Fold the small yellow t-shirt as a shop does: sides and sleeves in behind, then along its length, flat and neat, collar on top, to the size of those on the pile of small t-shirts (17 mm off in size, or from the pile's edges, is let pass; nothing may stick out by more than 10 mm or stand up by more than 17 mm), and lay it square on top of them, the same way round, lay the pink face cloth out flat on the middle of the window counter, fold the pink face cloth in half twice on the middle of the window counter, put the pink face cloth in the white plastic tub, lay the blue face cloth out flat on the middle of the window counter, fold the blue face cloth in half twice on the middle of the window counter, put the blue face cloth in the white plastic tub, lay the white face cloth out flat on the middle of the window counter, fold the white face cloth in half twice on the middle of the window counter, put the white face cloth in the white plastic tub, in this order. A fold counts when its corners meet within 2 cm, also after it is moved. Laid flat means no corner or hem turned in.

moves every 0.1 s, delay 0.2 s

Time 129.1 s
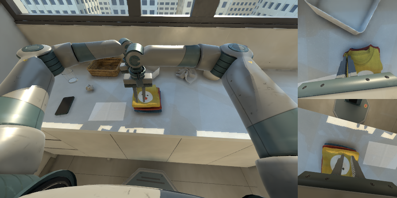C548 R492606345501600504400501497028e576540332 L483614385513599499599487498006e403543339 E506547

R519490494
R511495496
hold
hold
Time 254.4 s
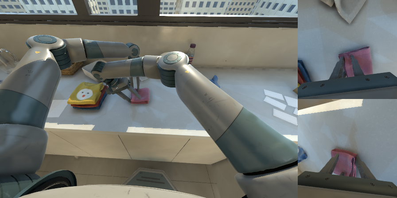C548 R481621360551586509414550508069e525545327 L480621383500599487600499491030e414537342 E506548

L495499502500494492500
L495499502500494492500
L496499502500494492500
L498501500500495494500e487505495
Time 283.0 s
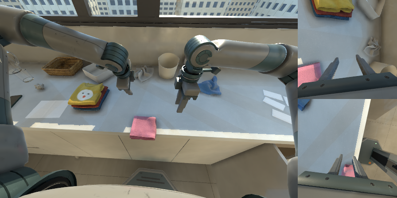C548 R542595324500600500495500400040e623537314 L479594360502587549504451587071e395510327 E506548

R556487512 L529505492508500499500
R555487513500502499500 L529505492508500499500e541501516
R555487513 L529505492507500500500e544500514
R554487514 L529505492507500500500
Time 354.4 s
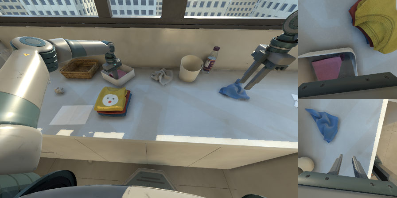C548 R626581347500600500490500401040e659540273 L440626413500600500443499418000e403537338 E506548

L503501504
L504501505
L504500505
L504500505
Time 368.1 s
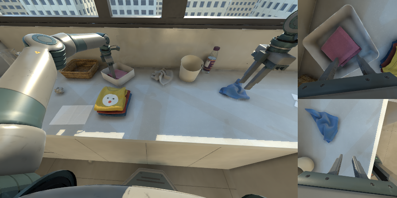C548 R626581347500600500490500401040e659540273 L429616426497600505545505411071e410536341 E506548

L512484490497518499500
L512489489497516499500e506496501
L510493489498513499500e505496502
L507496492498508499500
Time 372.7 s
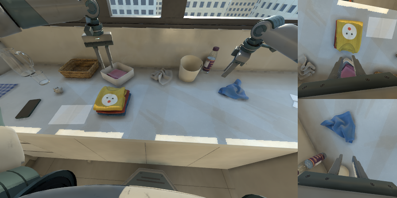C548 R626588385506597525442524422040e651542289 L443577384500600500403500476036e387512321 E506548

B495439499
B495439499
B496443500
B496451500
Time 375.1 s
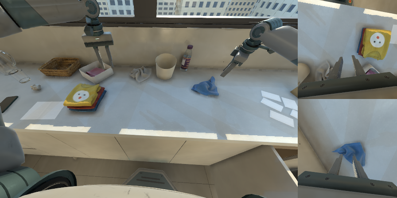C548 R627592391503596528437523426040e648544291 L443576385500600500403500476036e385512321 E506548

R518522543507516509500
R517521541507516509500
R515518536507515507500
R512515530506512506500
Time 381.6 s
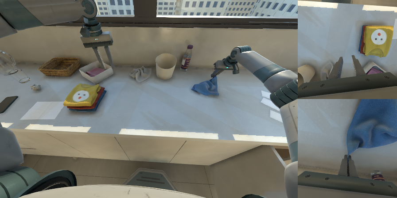C548 R636618422503589545400500505003e634560306 L444576383503600505401504486036e382513319 E506548

R490460487503492501500 L507496495507513495500
R489459485503491501500 L508496494507513495500
R487458485503491501500 L509496494507513495500
R485457484504490501500 L509497494508514495500
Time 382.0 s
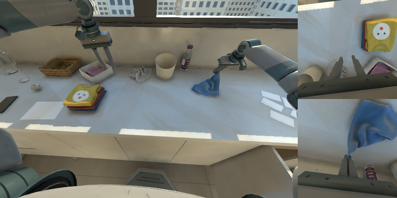C548 R634606419499587550400500498003e640555300 L446575382509599512400510500036e377514316 E506548

R483455483504489501500 L510496494508515494500
R481453482504489501500 L510496494508515494500e488507492
R479451482504489501500 L511495493509516494500
R477451482504488501500 L512495493509516494500
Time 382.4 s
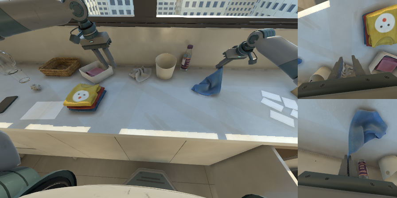C548 R629592414493585553401500487003e645551295 L450574381518597518403515517036e372517313 E506548

R475452481504488501500 L513495493509516494500
R473452481504488501500e504484493 L513496493509516494500
R472453480504488501500 L514496493509517494500
R471453480504487502500 L514496492510517493500
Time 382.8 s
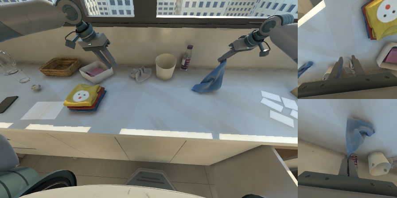C548 R622576408485582555404500474003e648547291 L454573379528593524409518536036e368520310 E506548

R469454479503487502500 L515495492510516492500
R468454480503488502500 L515495492511515492500
R466453480504488502500 L515495492511514491500
R464452480504488503500 L516495492511514491500e489513491
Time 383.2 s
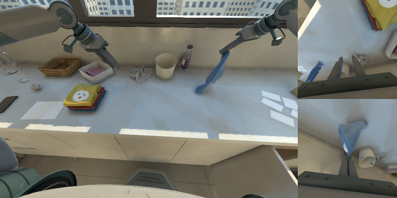C548 R612560402476579556408500460003e650541289 L459571377540588527419520555036e364524307 E506548

R463453480504488503500 L516496492511514491500e490513492
R462455480503488503500 L517495492511514491500
R461460481503489502500 L517496492511514491500
R460465482503489502500 L517496493511514491500
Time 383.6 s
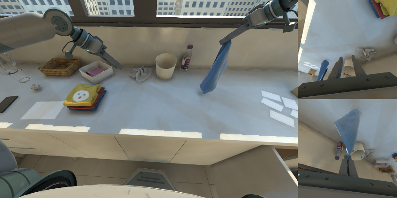C548 R600544396466576556414500449003e649536289 L464570374553579530432519571036e360529304 E506548

R459472483504489502500 L517496493510513492500
R460478483503490503500e493492507 L518496492510513492500
R461484484502491502500 L518495492509512492500
R462489485501492501500 L518496492509512492500
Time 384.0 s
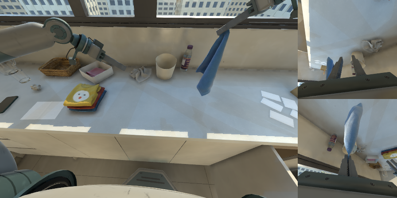C548 R587532390458573554422500438003e646532291 L470569372566569529446516583036e358534302 E506548

R461493486501493501500 L516496493509511493500
R461494487500494501500 L516496494508510493500
R463495488500495501500 L515496494508510494500
R464496489500495500500 L515497493507509494500
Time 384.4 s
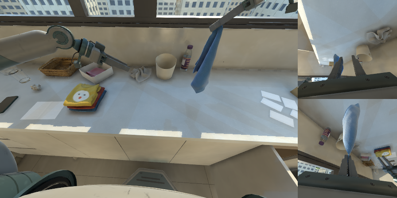C548 R574528385452571551428500431003e644530294 L476568370575560526460511591036e357539302 E506548

R466496490500496500500 L514497494507509494500
R467497491500496500500 L513497494506508495500
R469497492500496500500e489495510 L512497495506507495500
R473498493500496500500 L511497495505506496500
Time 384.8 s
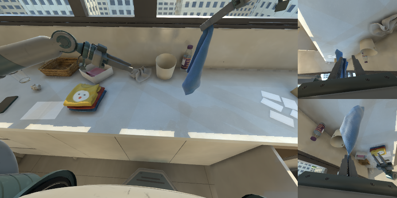C548 R561527382449571548431500427003e641529297 L481567368582553522470505595036e357542303 E506548

R482499494 L507498496504504497500
L504498497
hold
hold
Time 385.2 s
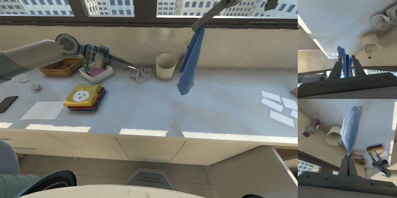C548 R552527380447571546434500425003e638527300 L484567367586547519478501598036e358545304 E506548

hold
hold
hold
hold
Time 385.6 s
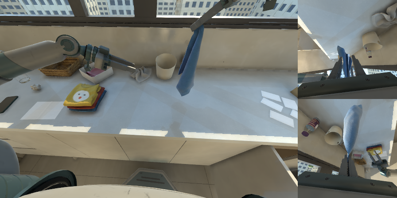C548 R551527380447571546435500424003e637527300 L485567367586547519478500598036e358546304 E506548

R501499499 L502499498500501500500
Le501497502
hold
hold
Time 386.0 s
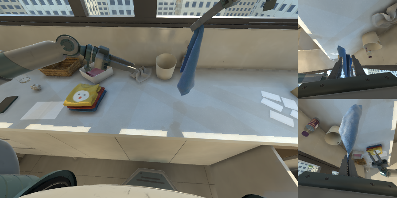C548 R551527380447571546435500424003e637528300 L485567367586547519479500598036e358546304 E506548

R501500498
hold
hold
hold
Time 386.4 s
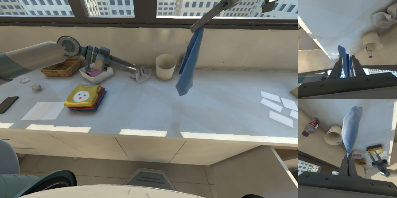C548 R552528380447571546434500424003e638528300 L485568367587547518479500598036e358546304 E506548

hold
hold
hold
hold
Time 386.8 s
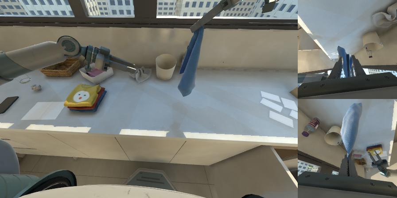C548 R552528380447571546435500424003e638528300 L485568367587547518479500598036e358546304 E506548

hold
hold
hold
hold
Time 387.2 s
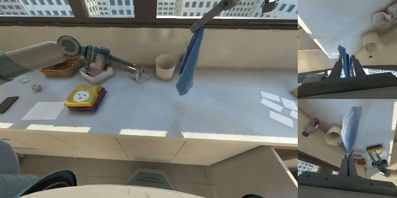C548 R552528380447571546434500424003e638528300 L485568367587547518479500598036e358546304 E506548

hold
hold
hold
hold
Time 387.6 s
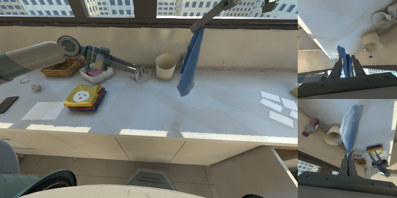C548 R552528380447571546434500424003e638528300 L485568367587547518479500598036e358546304 E506548

hold
hold
hold
hold
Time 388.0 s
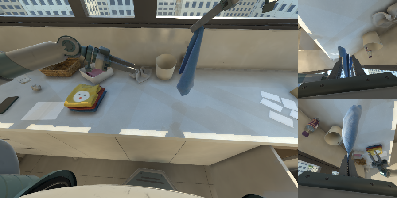C548 R552528380447571546435500424003e638528300 L485568367587547518479500598036e358546304 E506548

hold
hold
hold
hold
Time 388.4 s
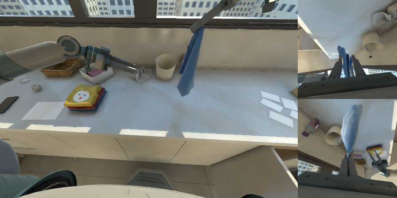C548 R552528380447571546435500424003e638528300 L485568367587547518479500598036e358546304 E506548

hold
hold
hold
hold
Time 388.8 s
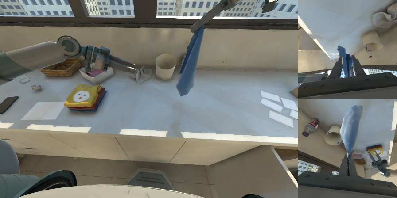C548 R552528380447571546435500424003e638528300 L485568367587547518479500598036e358546304 E506548

hold
hold
hold
hold
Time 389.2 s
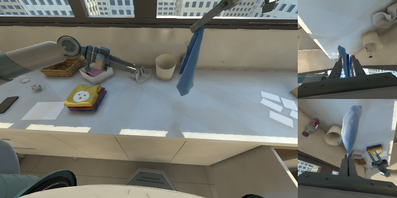C548 R552528380447571546435500424003e638528300 L485568367587547518479500598036e358546304 E506548

hold
hold
hold
hold
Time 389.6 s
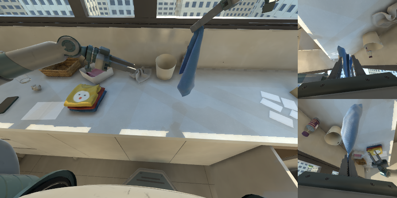C548 R552528380447571546435500424003e638528300 L485568367587547518479500598036e358546304 E506548

hold
hold
hold
hold
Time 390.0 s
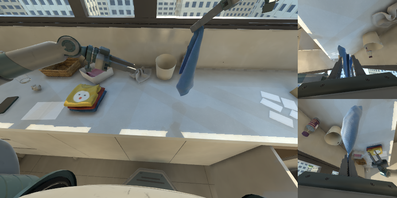C548 R552528380447571546435500424003e638528300 L485568367587547518479500598036e358546304 E506548

hold
hold
hold
hold
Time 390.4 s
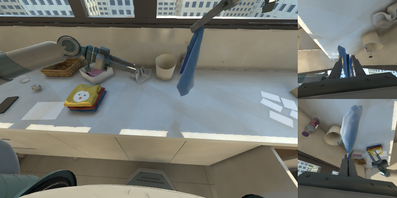C548 R552528380447571546434500424003e638528300 L485568367587547518479500598036e358546304 E506548

hold
hold
hold
hold
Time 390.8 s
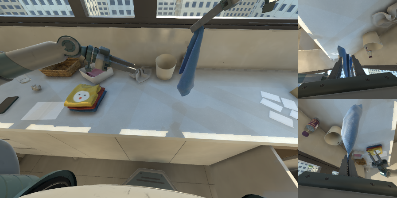C548 R552528380447571546434500424003e638528300 L485568367587547518479500598036e358546304 E506548

hold
hold
hold
hold
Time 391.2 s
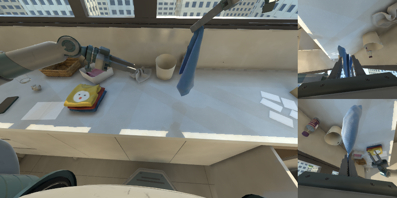C548 R552528380447571546435500424003e638528300 L485568367587547518479500598036e358546304 E506548

hold
hold
Re497504502 L511501502e509504511
L522504505500500501497
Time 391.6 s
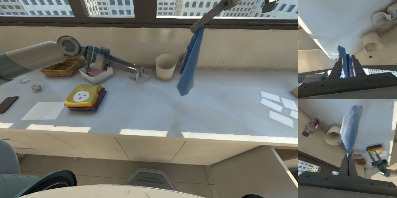C548 R552528380447571546435500424003e638528300 L485568367587547518479500598036e358546304 E506548

L534507509
L541508512500500502500
L548510513500501502500
L553512513500501502500e542493540
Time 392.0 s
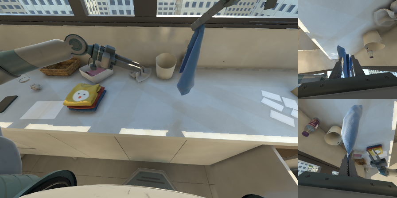C548 R552526380447571546434500424003e637527300 L492567369586547518479500598033e362544309 E506548

L556512515500501502500e546491540
L558513515500501502500
L558513516500500502497
L556513515500500502500
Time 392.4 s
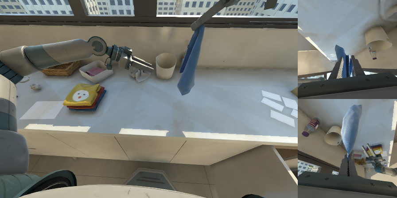C548 R552526380447571546434500424003e637527300 L510572374585550516481500598033e375542322 E506548

L553511514500500502500
L548510513e547498525
L542509511500500501500
L534507509500500501500
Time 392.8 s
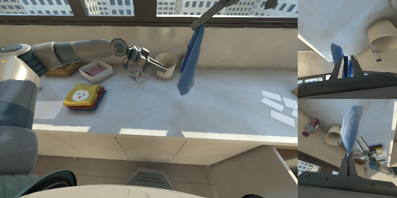C548 R552526380447571546434500424003e637527300 L529576379584552515482500598030e392541333 E506548

L521504506
L510502502
L502500500
hold
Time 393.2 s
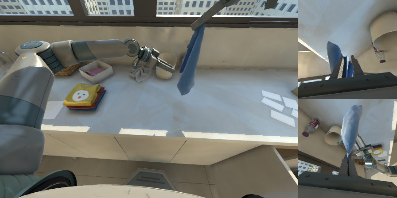C548 R552526380447571546434500424003e637527300 L540579382584553515482500598030e404540339 E506548

hold
hold
hold
hold
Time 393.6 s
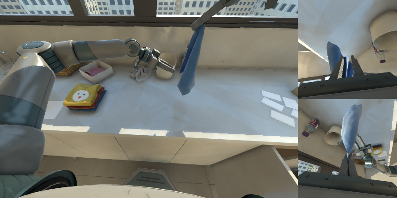C548 R552526380447571546435500424003e637527300 L540579382584553515482500598030e405540339 E506548

hold
L498498499
hold
hold
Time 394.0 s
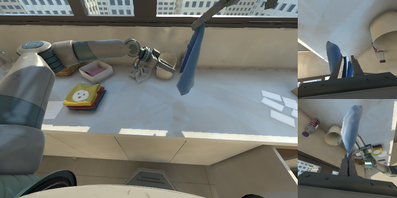C548 R552526380447571546434500424003e637527300 L540579382584553515482500598030e405540339 E506548

hold
hold
L504501499
L509502500
L515503500
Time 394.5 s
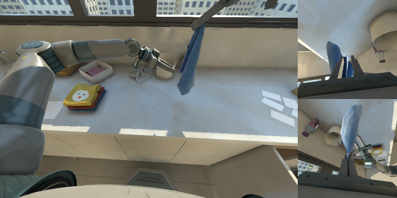C548 R552526380447571546435500424003e637527300 L540579382584553515482500598030e405540339 E506548

L519504501500500500497
L522505502
L523505502e525501508
L523505502
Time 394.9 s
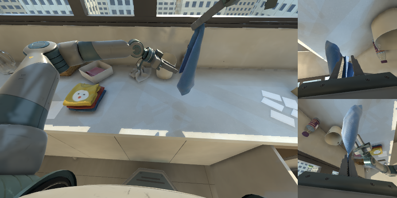C548 R552526380447571546434500424003e637527300 L545580383584553515482500598027e409541341 E506548

L521504502
L518504502
L515503501
L509502500
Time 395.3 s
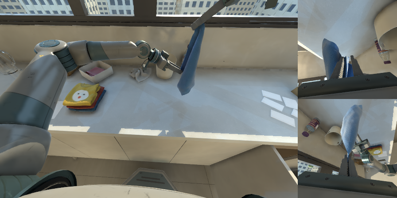C548 R552526380447571546434500424003e637527300 L553582384584553515482500598027e416541343 E506548

L504500499
hold
hold
hold
